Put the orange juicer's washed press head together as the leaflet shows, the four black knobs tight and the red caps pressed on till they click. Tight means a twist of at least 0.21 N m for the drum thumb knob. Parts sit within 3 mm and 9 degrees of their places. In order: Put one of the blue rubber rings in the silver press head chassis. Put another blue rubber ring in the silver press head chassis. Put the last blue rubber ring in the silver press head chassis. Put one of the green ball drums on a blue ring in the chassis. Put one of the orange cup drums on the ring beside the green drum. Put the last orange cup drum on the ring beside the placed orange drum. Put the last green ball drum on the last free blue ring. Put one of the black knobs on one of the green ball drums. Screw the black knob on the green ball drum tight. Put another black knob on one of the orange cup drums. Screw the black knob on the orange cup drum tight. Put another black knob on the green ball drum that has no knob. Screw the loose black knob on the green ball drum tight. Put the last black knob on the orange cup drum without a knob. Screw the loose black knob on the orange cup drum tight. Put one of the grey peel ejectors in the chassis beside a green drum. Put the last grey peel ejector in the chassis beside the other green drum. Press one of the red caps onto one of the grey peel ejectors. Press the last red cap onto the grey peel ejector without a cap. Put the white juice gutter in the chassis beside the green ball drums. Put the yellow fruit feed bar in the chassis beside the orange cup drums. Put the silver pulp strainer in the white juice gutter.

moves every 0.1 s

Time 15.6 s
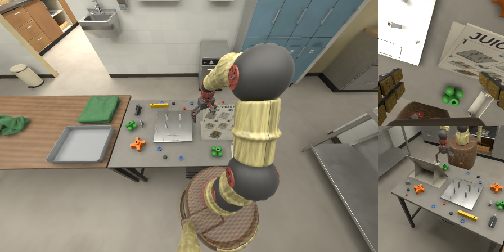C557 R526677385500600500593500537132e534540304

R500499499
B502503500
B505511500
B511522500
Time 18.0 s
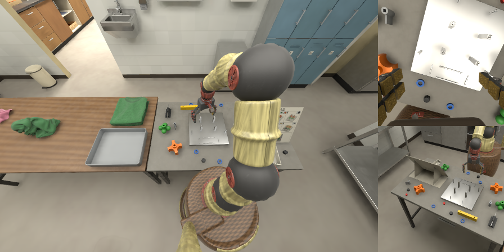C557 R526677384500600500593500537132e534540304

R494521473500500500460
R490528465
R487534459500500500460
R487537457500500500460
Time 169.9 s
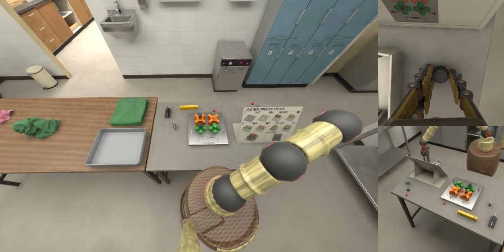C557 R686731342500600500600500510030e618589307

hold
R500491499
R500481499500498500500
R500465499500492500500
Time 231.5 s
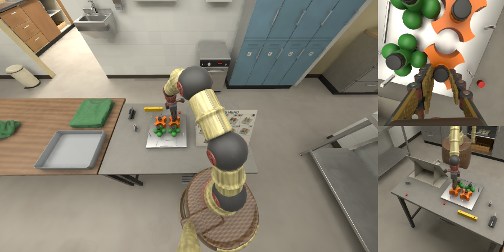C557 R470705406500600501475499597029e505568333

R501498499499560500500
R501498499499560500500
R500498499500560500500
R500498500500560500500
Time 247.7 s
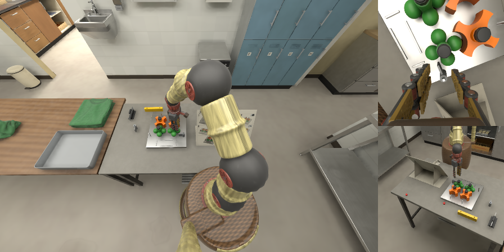C557 R478696380501600501533499594040e512552314

R443496512499513500500
R442498512500513501500
R443498511500514501500
R444498510501514501500
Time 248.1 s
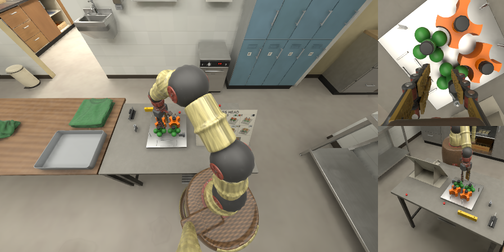C557 R452695385502600499553499585040e501558318

R443498511501514501500
R442498511500513502500
R442499511500513502500
R443499511500513501500
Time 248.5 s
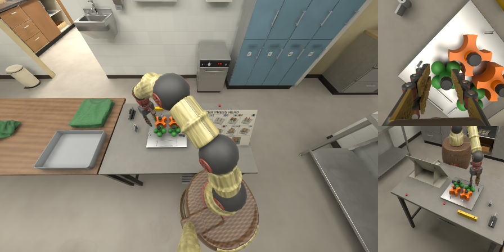C557 R429695390501600500568499574040e488567323

R443498511501514501500
R443498512501514501500
R444499511501513502500
R445502511500513502500
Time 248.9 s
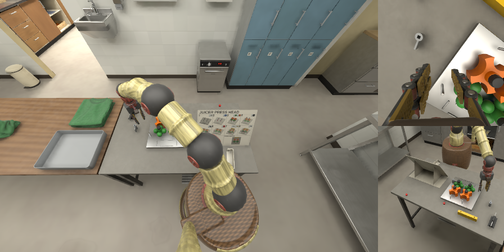C557 R408695394501600500579499561040e475579327

R448510510500513502500
R455521509500513501500
R468533506501512501500
R481538504501511501500
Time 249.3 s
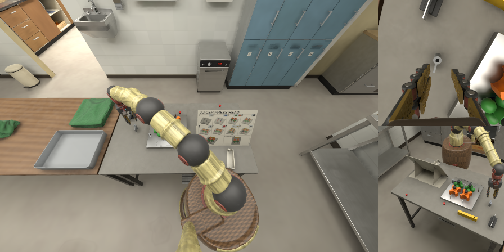C557 R390703398501600499589499546041e464598331

R493532501501508502500
R499521500501505502500
R502508499
R503502499
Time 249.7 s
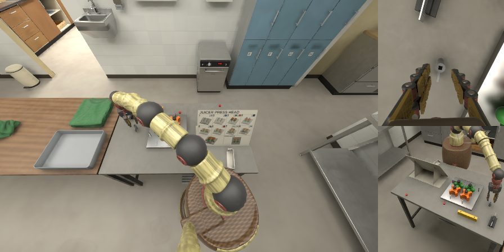C557 R387713398500600500592500538040e462605332

hold
R502499500500500500500
hold
hold
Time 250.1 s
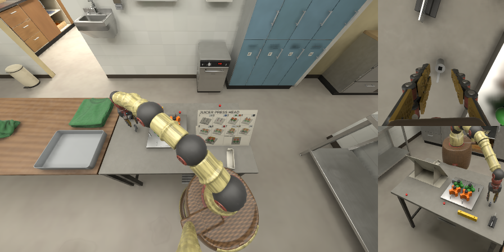C557 R387714398500600500592500538040e462606332

R500504500500501500500
R500511501500502500500
R500518500
R500518501500501500470
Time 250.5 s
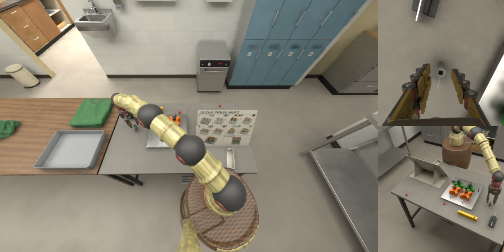C557 R387719399500600500593500537040e461610333

R501515499
R502511499
hold
R502500499
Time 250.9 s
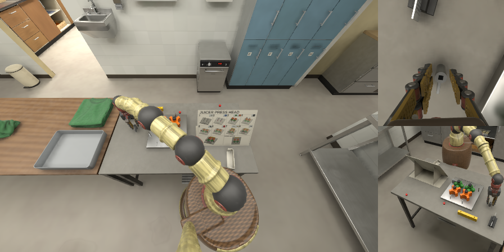C557 R387724399501600500593499536033e460614334

hold
hold
hold
hold
hold
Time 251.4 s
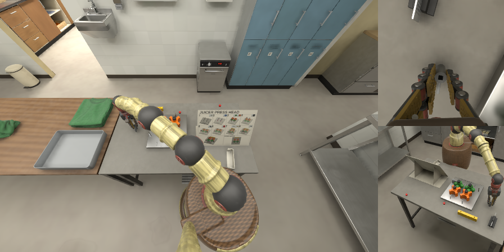C557 R387724399500600500593500536019e460614334

R501489499500498501500
R502479499500494501500
R503462499500483501500
R506453496500472500500
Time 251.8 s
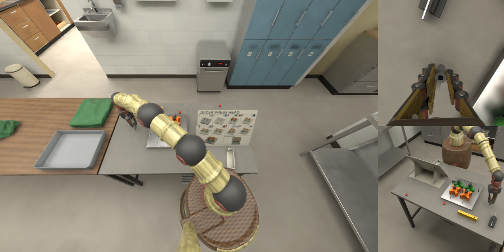C557 R387714399499600500586501550019e461608333

R513448491500465500500
R524453484500463499500
R537466477500461499500
R545478472500461499500
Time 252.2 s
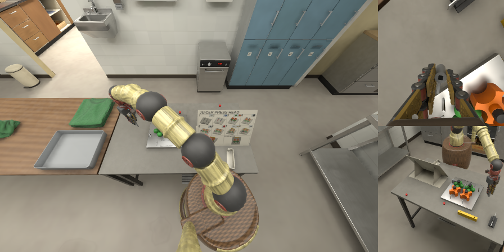C557 R395699394499600501555500584019e468588327

R550491468499461499500
R550496469499461499500
R548502470499463499500
R543504473500467499500
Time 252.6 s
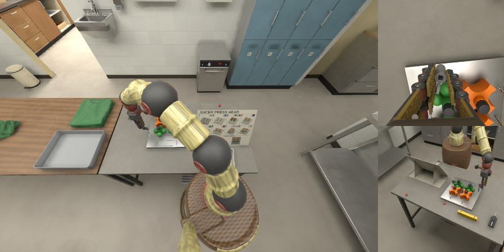C557 R416698380500600500498500600019e479571320

R531507480500475499500
R519508488500483500500
R509506495499491500500
hold
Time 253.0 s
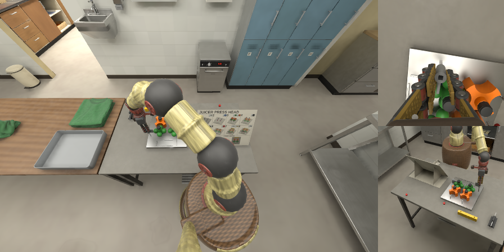C557 R422701376500600500477500597019e483568318

hold
hold
hold
hold
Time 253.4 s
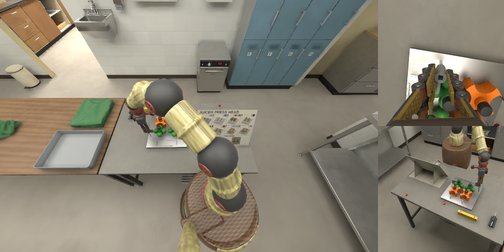C557 R422701376500600500477500597019e483568318

R501502499500501499500
R500506499
R500508499500501499500
R501507499
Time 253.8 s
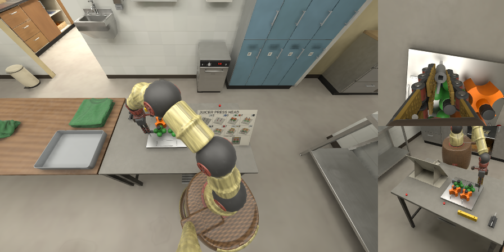C557 R422704376501600500478501598019e482569318

R502507499
R502509499
R501516499
R501523500
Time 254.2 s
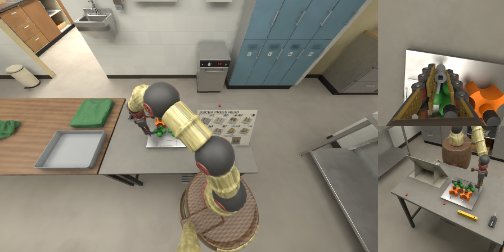C557 R422710376501600500478500598019e480572320

R501524500
R502518500
R502511499
R502506499
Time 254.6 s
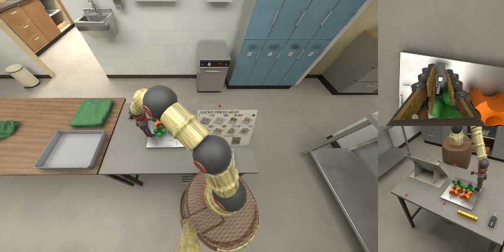C557 R423717376501600500478501598019e479577322

R501502499
hold
hold
R501499499500500500514
R501499499500500500512
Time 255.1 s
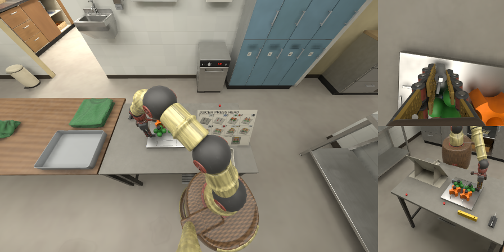C557 R422718376501600500478500598019e478577322

hold
R501499500
hold
hold
hold
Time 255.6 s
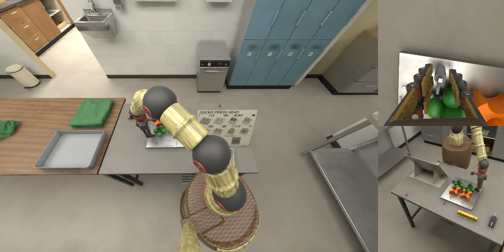C557 R422718376501600500478501598031e478577322

hold
R501490499
R501479499500501500509
R502464500501504500500
R504454502500509500500
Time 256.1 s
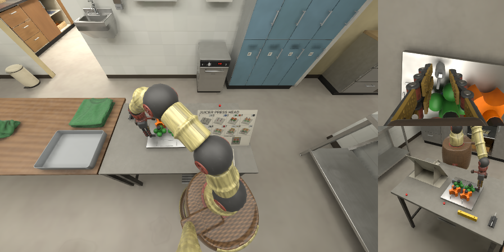C557 R423711376501600500480500598031e480573320

R510450509500516500500
R518452519500521500500
R528465530500523500500
R534478539499524500500
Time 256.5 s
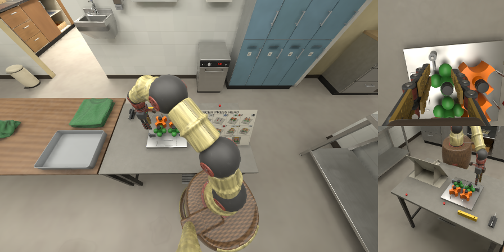C557 R428693383501600501506499600041e488564319

R539492544499524500500
R539496546500524500500
R540499544501524500500
R540498543501524499500
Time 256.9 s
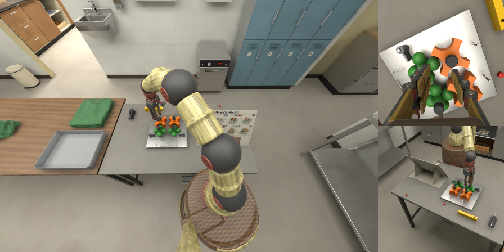C557 R444691401500600499539500592040e495566327

R541498543501524499500
R540498545501524500500
R540498545501524500500
R539499545500524500500
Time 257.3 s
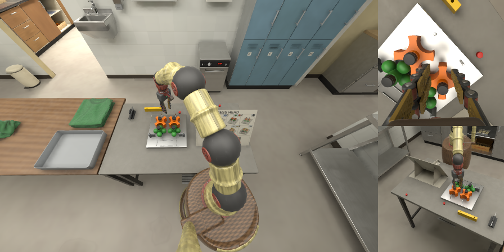C557 R457691417500600500565500576040e501570337

R539500544501524500500
R538505542501524500500
R535515537501523500500
R529527531501522500500
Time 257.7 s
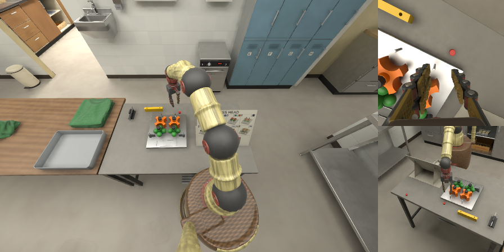C557 R474694436500600499588501547040e507578347

R519539521501521499500
R510544511501520499500
R504546503501519500500
R501543499501518500500
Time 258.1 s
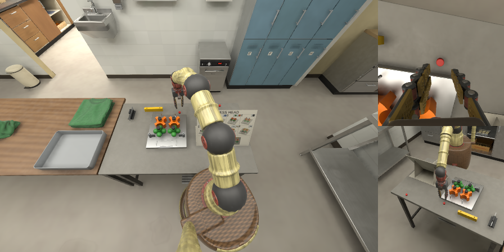C557 R479709442500600499597500523040e508590354

R501534498501514500500
R500523498501510500500
R500509499
R500502498
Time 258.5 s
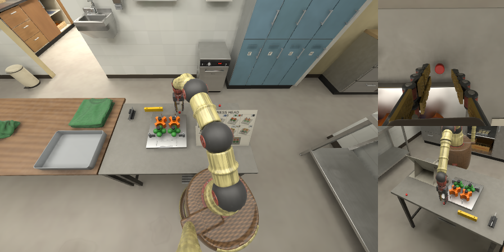C557 R480722442500600500600500505040e508596356

hold
hold
hold
R500504500
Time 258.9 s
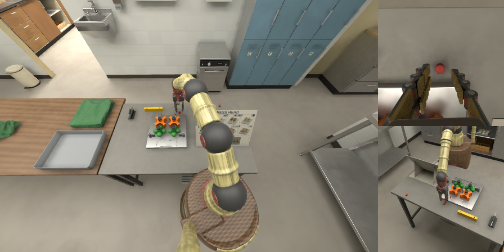C557 R479722442500600500600500505040e507596356

R500510499
R500515499
R500515499500500500471
R501513499
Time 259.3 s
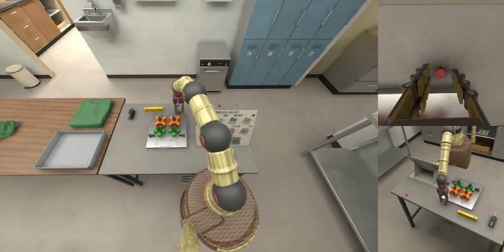C557 R479728442500600500600500505040e507600358

R501509499
R501503500
hold
hold
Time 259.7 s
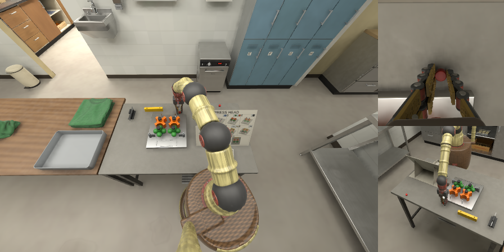C557 R479731442500600500600500505021e507602358

hold
hold
hold
R501490499
R501480499
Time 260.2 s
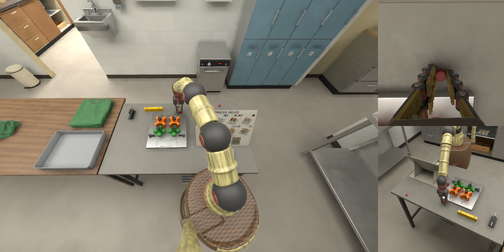C557 R479730442500600500600500505020e507602358

R501464499
R500454498
R498445496
R495444492
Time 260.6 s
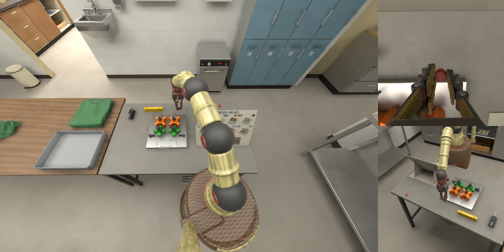C557 R479714441500600500600500505020e508591354

R487450483
R478460473
R469475462499500500500
R465487457
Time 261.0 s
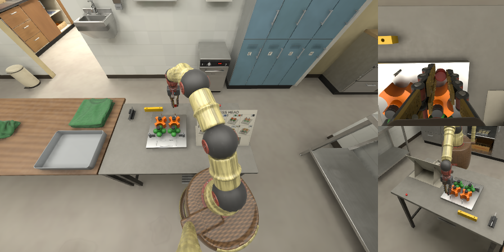C557 R472698434500600501600500505020e505578345

R463495454
R463498455
R464498455
R464498455
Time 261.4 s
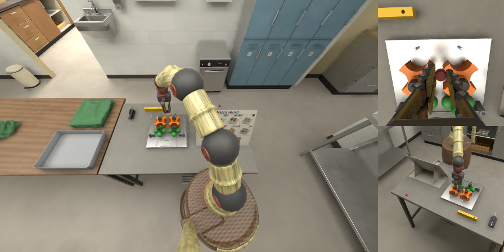C557 R455697414500600500600500505020e499571335

R464498454
R464498454
R464498455
R464499455
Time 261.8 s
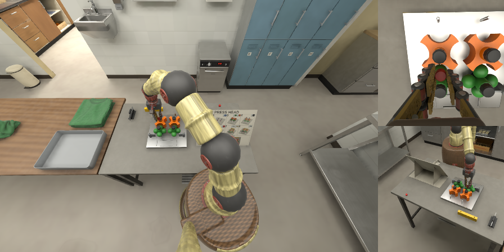C557 R440697396500600500600500505020e492567326

R464501456
R467506457
R472514464
R479522472
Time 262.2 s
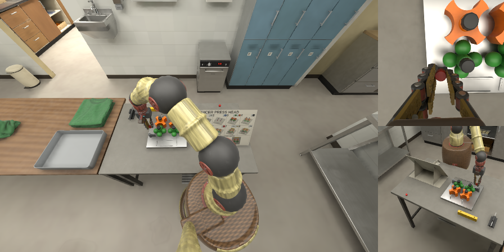C557 R426700380500600500600499505020e485567319

R488524484
R496518493
R500508499
hold
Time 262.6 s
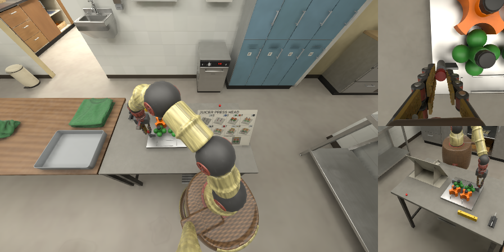C557 R423708376500600500600500505020e482571319

hold
hold
hold
R501503499
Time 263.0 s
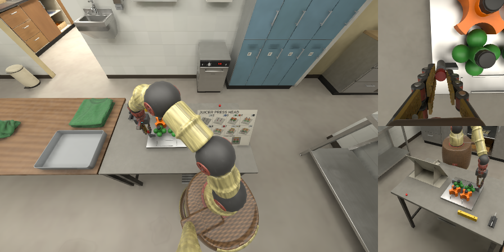C557 R423708376500600500600500505020e481571319

R501506499
R501507499
R501505500
R501504499
